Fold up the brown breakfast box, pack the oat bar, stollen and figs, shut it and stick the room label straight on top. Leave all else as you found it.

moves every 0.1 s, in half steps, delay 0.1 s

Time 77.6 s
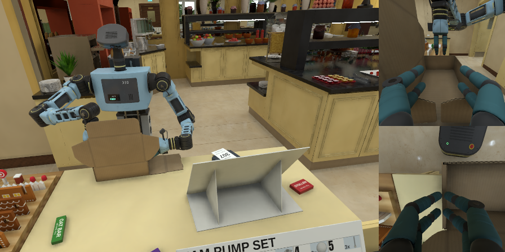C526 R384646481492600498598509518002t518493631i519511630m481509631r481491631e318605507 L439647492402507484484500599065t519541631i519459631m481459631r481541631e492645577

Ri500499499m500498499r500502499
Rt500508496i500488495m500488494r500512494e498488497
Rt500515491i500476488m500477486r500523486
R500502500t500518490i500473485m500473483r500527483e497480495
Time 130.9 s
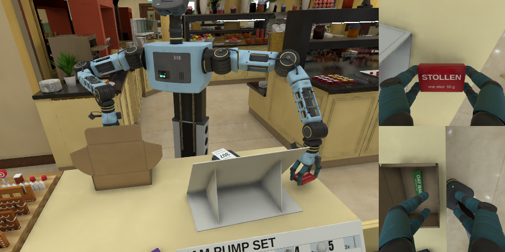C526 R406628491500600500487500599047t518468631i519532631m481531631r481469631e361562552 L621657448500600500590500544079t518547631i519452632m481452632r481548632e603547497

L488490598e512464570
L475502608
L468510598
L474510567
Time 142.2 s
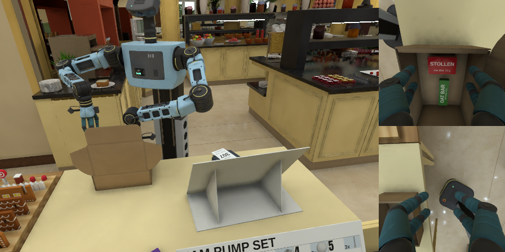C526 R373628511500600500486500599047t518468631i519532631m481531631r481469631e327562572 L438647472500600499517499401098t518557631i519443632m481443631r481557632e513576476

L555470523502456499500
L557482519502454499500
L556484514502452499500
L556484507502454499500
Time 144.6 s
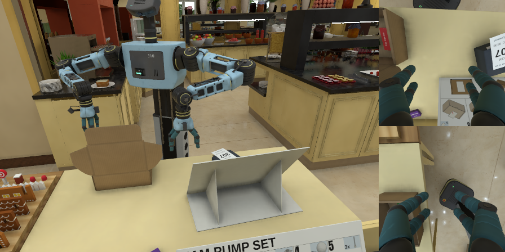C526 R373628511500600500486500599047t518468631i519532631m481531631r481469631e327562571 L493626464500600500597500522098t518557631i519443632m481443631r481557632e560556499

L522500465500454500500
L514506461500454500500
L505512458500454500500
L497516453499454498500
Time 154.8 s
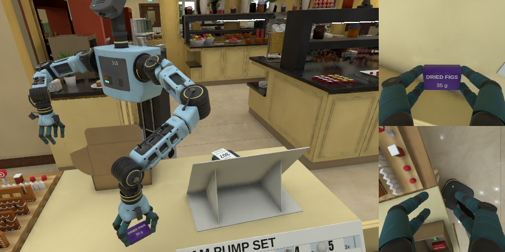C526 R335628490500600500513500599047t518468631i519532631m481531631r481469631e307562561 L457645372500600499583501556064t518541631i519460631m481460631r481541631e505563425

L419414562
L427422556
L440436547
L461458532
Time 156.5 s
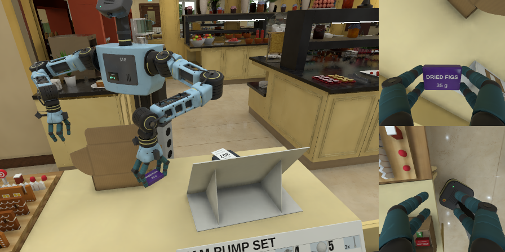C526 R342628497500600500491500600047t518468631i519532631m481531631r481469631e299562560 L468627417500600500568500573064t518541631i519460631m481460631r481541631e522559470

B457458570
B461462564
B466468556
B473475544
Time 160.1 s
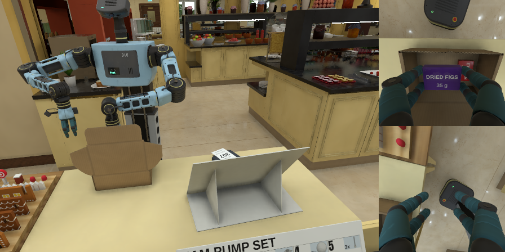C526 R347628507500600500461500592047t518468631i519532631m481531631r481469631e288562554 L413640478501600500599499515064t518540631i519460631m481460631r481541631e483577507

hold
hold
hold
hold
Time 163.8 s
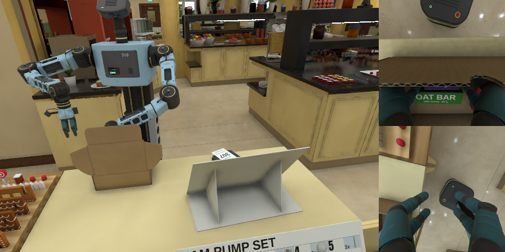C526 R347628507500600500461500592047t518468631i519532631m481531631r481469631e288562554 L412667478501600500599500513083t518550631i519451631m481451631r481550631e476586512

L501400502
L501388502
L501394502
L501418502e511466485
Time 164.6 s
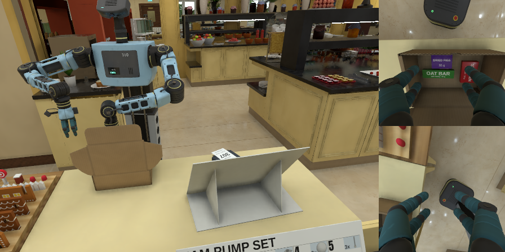C526 R347628507500600500461500592047t518468631i519532631m481531631r481469631e288562554 L412643478500600500599500513083t518550631i519450631m481451631r481550631e482578508

B500500501
B498498511
B494494527
B491490544
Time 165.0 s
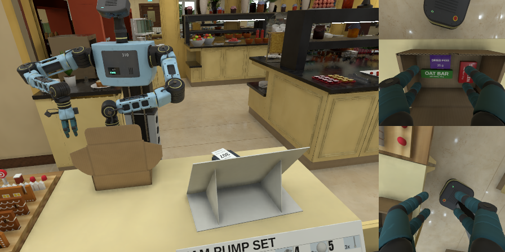C526 R349628506500600500459500591047t518468631i519532631m481531631r481469631e288562553 L414643478500600500599500516083t518550631i519450631m481451631r481550631e483577509

B489488555
B488488558
B489489552
L501500502 B492492539
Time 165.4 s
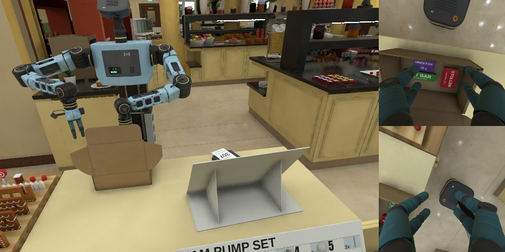C526 R359628503500600500445500583047t518468631i519532631m481531631r481469631e291562540 L427642486500600500595500531083t518550631i519450631m481451631r481550631e490577525

B496496520
hold
hold
hold
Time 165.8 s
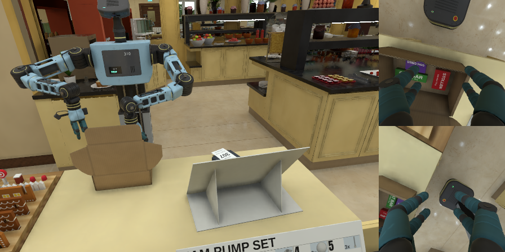C526 R362628502500600500440500580047t518468631i519532631m481531631r481469631e293562533 L431643489500600500593500536083t518550631i519450631m481451631r481550631e493577534

hold
R513486474500508497500t500503500i500497500m500497500r500502500 L514486495498516501500t500497500i500502500m500502500r500499500
R528474442503516493500t500511500i500489500m500495500r500510500 L527474483497530502500t500487500i500512500m500512500r500489500
R541462408503524491500m500495500r500510500 L538464474495542503500m500512500
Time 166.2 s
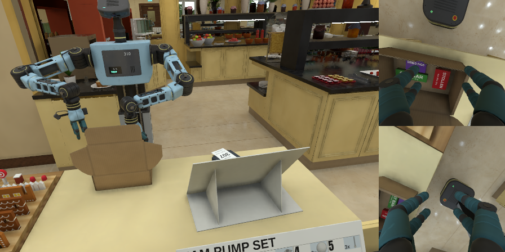C526 R363627500501600500442500582044t518470631i519530631m481530631r481470631e294562533 L432642488500600500595500532080t518548631i519451631m481452631r481549631e493577534

R548456394505528489500t500506500i500494500m500494500r500505500 L541462471495546503500t500488500i500512500m500512500r500489500
R549450385504530488500t500502500i500497500m500494500r500504500 L542460473495546503500t500488500i500512500m500512500r500489500
R546450385504530488500t500502500i500498500m500498500r500502500 L541460474495546503500t500488500i500512500m500512500r500489500
R544448384502532489500t500505498i500492498m500494498r500507498 L541460474494546502500t500488500i500512500m500512500r500488500
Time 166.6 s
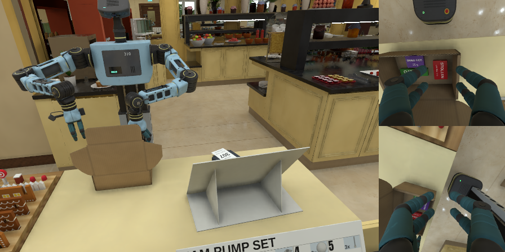C526 R371620481507600503456500590027t518478631i519522631m481523631r481478631e302563524 L439635483497600497600503506048t518531631i519466631m481467631r481535632e498573534

R541450384502532489500t500501500i500499500m500498500r500501500 L538460474494548502500t500495500i500511500m500511500r500488500
R540452382502532489500t500499500i500501500 L541460474494548502500t500495500i500506500m500505500r500494499
R540456382501532487500e587478449 L541460474495546503500t500499500i500502500r500497499
R541472391502530489500 L541460474495546503500t500495499i500506498m500506498r500494498
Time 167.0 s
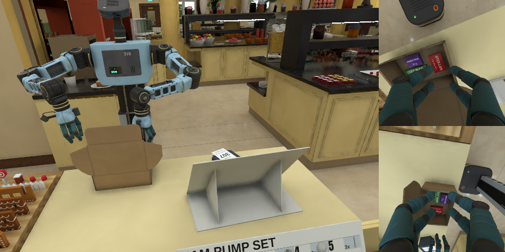C526 R378612461514599504473500596023t518480631i519519631m481521631r481480631e314562515 L445629478495600495597504478028t518522631i519477631m481477631r481524631e502569535

R540486404500526490500 L539460475495546503500t500499500i500502500m500502500r500497500
R528498439 L539458475494546502500t500496499i500506498m500506498r500494499
R514500471 L538456478495546503500t500501501i500499501m500499501r500500501
R503500493497504500500 L538454481495546503500
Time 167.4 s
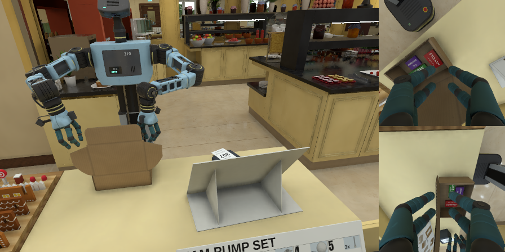C526 R384609446520598504486499599025t518479631i519520631m481521631r481480631e329559508 L452622473491599494588505452021t518519630i519482630m481481630r481519630e505565536

R498498501497502500500 L535452483493546505500
L533452484492546503500t500501500
L535452483492546503500
L536452482494548502500
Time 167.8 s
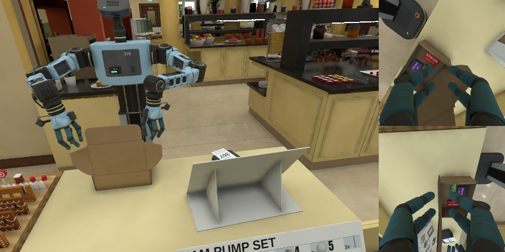C526 R384609445520598503487500599025t518479631i519520631m481521631r481480631e330559508 L458614470487599493571505430025t518521631i519480631m481479631r481521631e508562538

L535456483495548503500
L528464478494546502500
L519474475494546502500e487482485
L509488467494546502500
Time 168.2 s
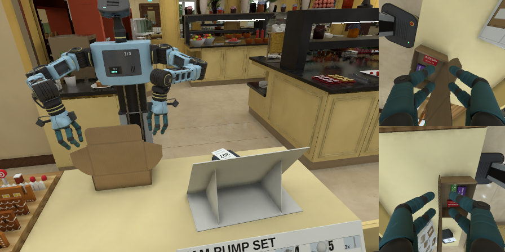C526 R384609445520598503487500599025t518479631i519520631m481521631r481480631e330559508 L464607466483598494549503413025t518521631i519480631m481479631r481521631e509559538

R498500501 L499500460495546503500
L490512454495546503500
L484518453494544502500
L487514468494532502500
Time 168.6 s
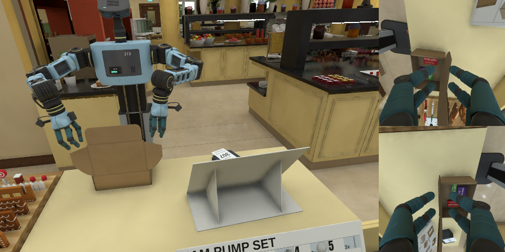C526 R384609445520598503487500599025t518479631i519520631m481521631r481480631e330559508 L464608459480598497523502403025t518521631i519479631m481479631r481521631e504558533

hold
hold
L500500503
R501498504
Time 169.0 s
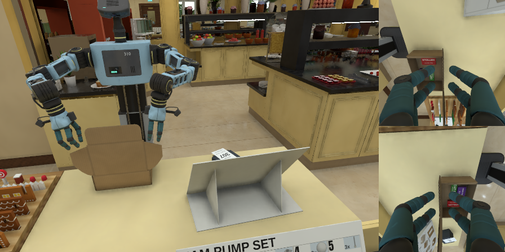C526 R384609445520598503487500599025t518479631i519520631m481521631r481480631e330559508 L462609456479598498512500401025t518521631i519479631m481479631r481521631e499558530

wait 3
R501498504
hold
L500498503
hold
hold
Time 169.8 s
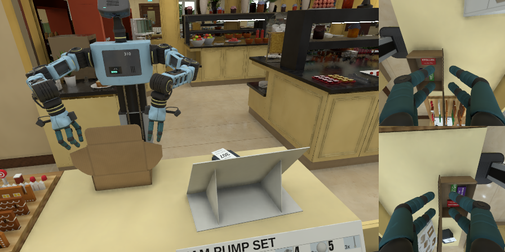C526 R384609445520598503487500599025t518479631i519520631m481521631r481480631e330559508 L462609455479598497513500401025t518521631i519479631m481479631r481521631e499558530

R505522504t500504500i500495500m500494500r500505500 L494520502t500495500i500506500m500506500r500495500
R509544503 L491542501
R514560502t500505500i500495500m500494500r500505500 L488560501t500495500i500506500m500506500r500494500
R513558501502500499500t500505500i500495500m500494500r500505500 L488560501502500499500t500495500i500506500m500506500r500494500
R508542501t500504500i500495500m500494500r500505500 L493542500t500495500i500506500m500506500r500494500
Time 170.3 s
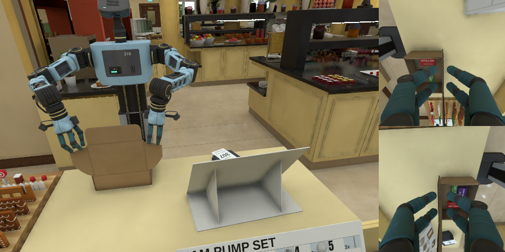C526 R386615445520598503487500599017t518483631i519516631m481516631r481484631e332562508 L461615455479598498513500401015t518516631i519485631m481485631r481516631e497560530

R504520502500500500500t500505500i500495500m500494500r500505500 L495522503t500495500i500506500m500506500r500494500
R501506504t500505500i500495500m500494500r500505500 Lt500495500i500506500m500506500r500494500
R499500506498502501500t500505500i500495500m500494500r500505500 L499500506498496501500t500495500i500506500m500506500r500494500
R500498510500516500500t500505500i500495500m500495500r500505500 L499498508500484500500t500495500r500495500
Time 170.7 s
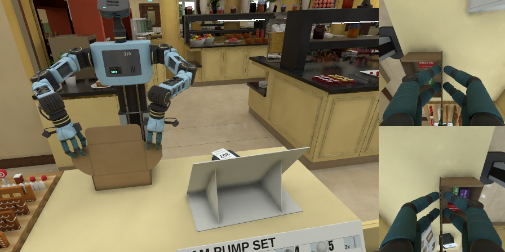C526 R387621445521598504487499599005t518489631i519511631m481509631r481489631e334564508 L460621455480598498513501401003t518510631i519491632m481491632r481509631e496563529

R500498514500530500500t500499500i500495500m500499500r500501500 L496498512500468500500t500495497i500508496m500508496r500492496
R500498517500542500500t500505498i500493497m500491496r500508497 L494500516500458500500t500487493i500520488m500521488r500480488
R501498519500546500500t500514493i500482490m500479488r500520489 L495500518500454500500t500480488i500530479m500532478r500470480e524498513
R502498520500548500500t500522487i500473481m500469478r500530480e476502507 L494498519498452501500t500478487i500531478m500533476r500469478e524498513
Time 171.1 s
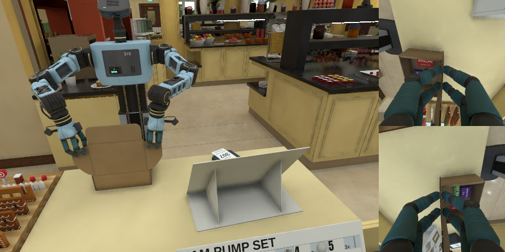C526 R387621447520598501501499600000t518490631i519506631m481507632r481491632e330565509 L460621456480598495527501404000t518508631i519494631m481493632r481507631e498563531

R503498522497548500500t500523486i500472480m500467476r500531478e474500508 L492498520498452501500
R504498524496548498500t500522487r500530479 L490498521496452501500
R504500524496546498500t500521488 L489500522496454501500t500479488
R504500524496546498500 L489500522496454501500
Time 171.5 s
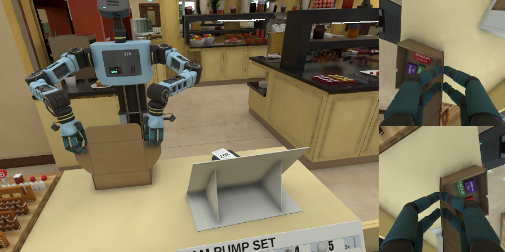C526 R387621449520598493529501596000t518492630i519505630m481506631r481493630e325565511 L459621459482598488553499415000t518507630i519495631m481493631r481506631e503563534

R507500524496546498500 L489500522496452501500
R509500523496548498500 L488500521496452501500
R510500522495548496500 L485500520494452502500
R509500520495548496500 L485500517495452503500
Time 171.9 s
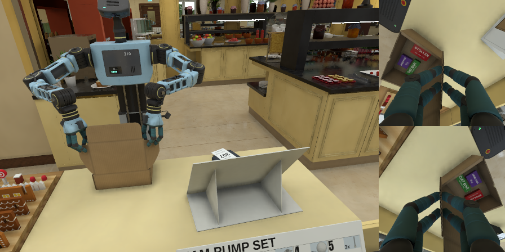C526 R388621453518597486554503584000t518492630i519505630m481506631r481493630e321566513 L457621462487597481574497433000t518507630i519495631m481494631r481506631e507564537

R511500519495548496500 L484500516495452503500
R511500519495548496500 L483502514495454503500
R511502519495548496500 L483502514494454502500
R513502518494546495500 L483502514492454503500
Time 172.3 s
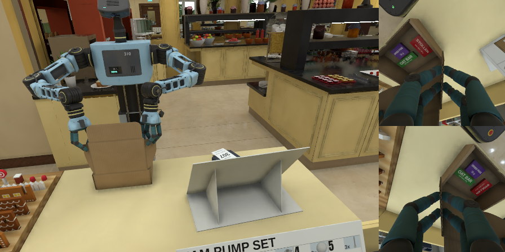C526 R389621456514596478575504566000t518492630i519505630m481506631r481493630e320568514 L455621464492596475590496456000t518507630i519495631m481494631r481506631e508565538

R514502517494546495500 L481502515492452503500
R514502517494546495500 L480502514492452506500
R515502519494546495500e510506498 L480502514492454506500
R515504519493546493500 L482504513489454505500
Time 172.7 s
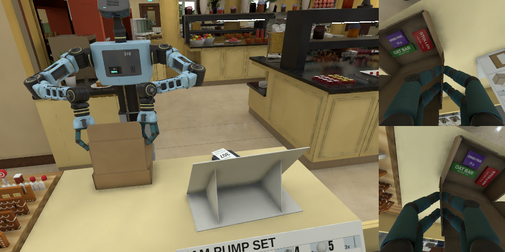C526 R391622458510595471590503543000t518492630i519505630m481506631r481493630e320569514 L452622466498595470598497483000t518507630i519495631m481494631r481506631e507567538

R515504519490546492500 L482504513489454505500
R515504519489546491500 L480506514487456506500
R514506520486544490500 L481506515485458506500
R511512526480536489500 L483512524478464503500
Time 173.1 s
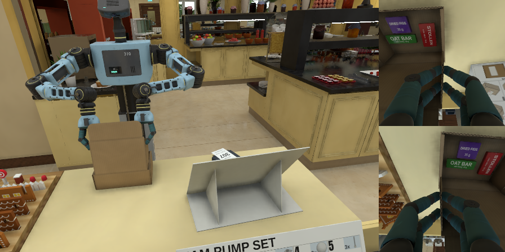C526 R394623461505593464599501516000t518492630i519505630m481506631r481493630e322571514 L450622468504593464600500510000t518507630i519495631m481494631r481506631e506569538

R507518534470526489500 L485518530470472502500e505520514
R503526542462516490500 L487526538461482500500e514524524
R499532544457510491500 L489532544454490498500
R498536546454504493500 L492538545453496496500
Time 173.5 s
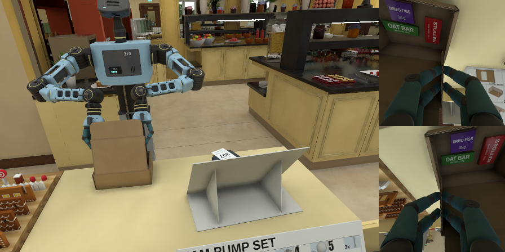C526 R395625465503586450600496498000t518492630i519505630m481506631r481493630e320575517 L447625472510587451596505528000t518507630i519495631m481494631r481506631e506573540

R496540544454500493500 L493540542452500494500
R497544541452496494500 L494544541453504492500
R495546538452494497500 L496546537453506489500
R494550533453494499500 L497548534453506489500
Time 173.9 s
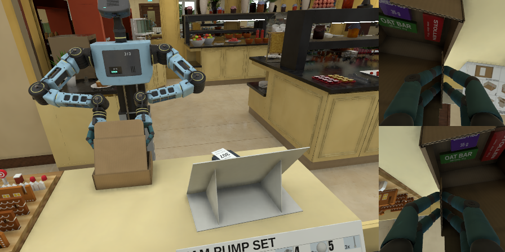C526 R394631472505570429600491498000t518492630i519505630m481505631r481493630e316582522 L447631479513570429596509527000t518507630i519495631m481494631r481506631e509579546

R495550531451494500500e505538528 L496550529453506489500
R495552528451494500500 L497552527455506488500
R496552525454494500500 L497550524456506486500
R497538519468494500500 L498536518469504490500
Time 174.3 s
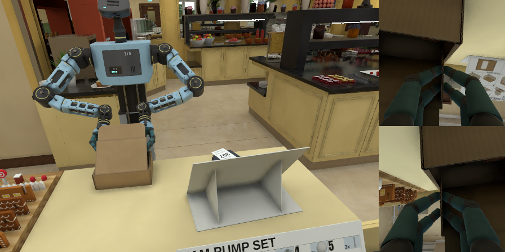C526 R393638476508547412599490504000t518492630i519505630m481506631r481493630e316588527 L446639483515547413597510522000t518507630i519495631m481494631r481506631e507587551

L496520512
hold
hold
hold
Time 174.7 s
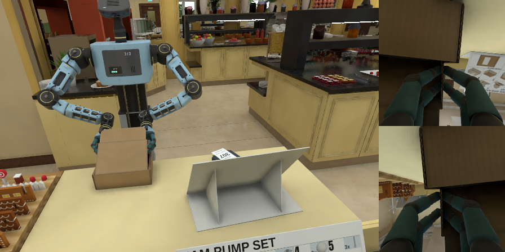C526 R393643478510534407599490507000t518492630i519505630m481505631r481493630e318592530 L446643485515534407598510519000t518507630i519495631m481494631r481507631e504591553

hold
Rt500511494i500485492m500482490r500517491 Lt500489495i500516491m500517491r500483491
Rt500501500i500501500m500501500r500501500 Lt500499500i500499500m500499500r500499500
Rt500498500i500502500m500502500r500498500 Lt500502500i500498500m500498500r500502500
Rt500496500i500504500m500504500r500496500 Lt500504500i500496500m500496500r500504500
Rt500490500i500511500m500512500r500490500 Lt500510499i500489499m500489499r500510499
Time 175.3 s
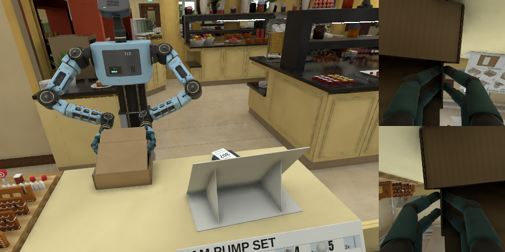C526 R393643478510534407599490508002t518490631i519507631m481508631r481490631e318592530 L446643485515534407598509519001t518510631i519492631m481492631r481510632e504591553

Rt500489500i500512501m500512500r500489500 Lt500512499i500488500m500489500r500512499
Rm500509500r500492500 Lt500509500i500491500r500508499
Rt500498500r500497500 Lt500502500r500503500
Rt500501500i500502500
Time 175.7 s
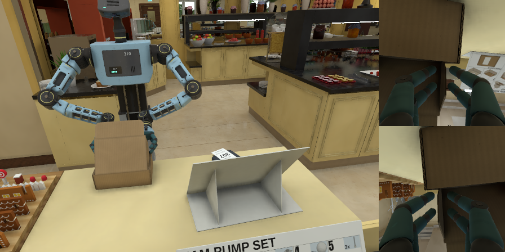C526 R393643478510535407599491508023t518479631i519518631m481519631r481480631e318592530 L446643485515534407598509519024t518521631i519481631m481482631r481520631e504591553

Lt500498500
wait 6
R497492517501498504500 L500492514500502497500
R491478540502494510500 L500482534504506492500e516486501
R477470550509488513500 L504472551507514485500
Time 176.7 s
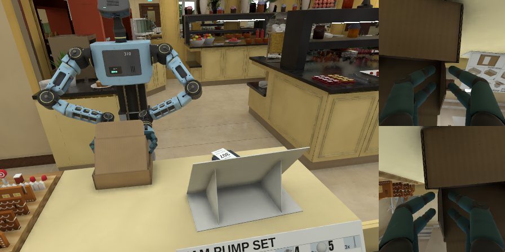C526 R393642479511535407599492508023t518480631i519520631m481520631r481480631e318592530 L446642486514535407598508518023t518519631i519480631m481481631r481520631e505591553

R460470545519484506500 L511466558505522479500
R445476526529482499500 L520468550503528476500
R438484509536484489500 L528474537499534474500
R439488496539484485500 L533480526499536474500
